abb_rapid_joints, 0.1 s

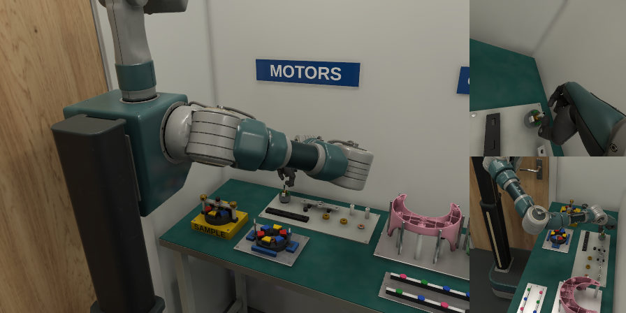R joints 59 42 -77 81 80 -37 -16, 620 -100 74, 6 7 -100, 67 74 9, 11, tips 17 28 106, 18 64 108, 6 44 74, -10 40 66, -21 39 60. Torso joints 771. Base. Camera -541 -541 737, 80 44 -41, 46 -89 -7
MoveAbsJ [59.3,41.9,-77.5,80.7,79.5,-36.9,-15.8], vmax, fine, tool0;
g_MoveTo 10.9;
Set_thumb [17.4,27.8,106.1];
Set_index [17.8,63.9,108.0];
Set_middle [6.5,43.7,73.8];
Set_ring [-9.8,40.2,66.2];
Set_little [-20.8,39.5,59.6];
Set_torso [770.6];
Set_base [0.0,0.0,0.0];

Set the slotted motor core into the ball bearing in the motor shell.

MoveAbsJ [59.3,41.8,-77.5,80.6,79.3,-36.8,-15.7], vmax, fine, tool0;
g_MoveTo 5.1;
Set_thumb [17.5,31.0,105.1];
Set_index [17.8,61.4,106.6];
Set_middle [6.5,43.7,72.9];
Set_ring [-9.8,40.2,65.3];
Set_little [-20.7,39.5,58.6];
Set_base [0.1,-0.1,0.0];
